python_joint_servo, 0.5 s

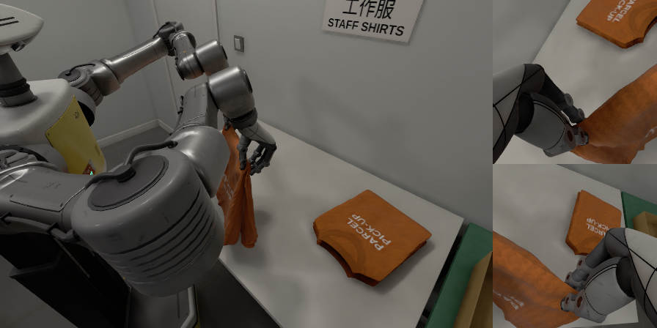R joints 96 65 -78 128 87 -80 84, 553 -139 377, -31 0 -95, 95 0 -31, 3, tips 16 36 135, 25 54 136, 9 55 136, -11 52 131. L joints 94 55 -73 125 85 -87 90, 553 79 376, -31 0 -95, -95 0 31, 0, tips 16 -38 135, 26 -54 136, 2 -54 135, -11 -50 131. Torso joints 794. Base. Camera 420 -628 792, 19 75 -63, 96 -26 -2
right.servo_j([1.677, 1.133, -1.368, 2.232, 1.510, -1.403, 1.475])
right.gripper.move(0.003)
right.move_thumb(0.016, 0.036, 0.135)
right.move_index(0.025, 0.054, 0.136)
right.move_middle(0.009, 0.055, 0.136)
right.move_ring(-0.011, 0.052, 0.131)
left.servo_j([1.641, 0.958, -1.280, 2.182, 1.477, -1.510, 1.577])
left.gripper.move(0.000)
left.move_thumb(0.016, -0.038, 0.135)
left.move_index(0.026, -0.054, 0.136)
left.move_middle(0.002, -0.054, 0.135)
left.move_ring(-0.011, -0.050, 0.131)
torso.move(0.794)
base.move(0.000, 0.000, 0.000)

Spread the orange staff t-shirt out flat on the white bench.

right.servo_j([1.675, 1.134, -1.368, 2.233, 1.510, -1.402, 1.472])
right.gripper.move(0.000)
right.move_thumb(0.022, 0.081, 0.113)
right.move_index(0.018, 0.030, 0.123)
right.move_middle(0.005, 0.042, 0.128)
right.move_ring(-0.011, 0.046, 0.129)
left.servo_j([1.642, 0.959, -1.280, 2.182, 1.478, -1.511, 1.577])
left.move_thumb(0.022, -0.081, 0.113)
left.move_index(0.018, -0.030, 0.124)
left.move_middle(0.006, -0.042, 0.129)
left.move_ring(-0.011, -0.052, 0.132)
base.move(0.041, -0.127, 0.079)
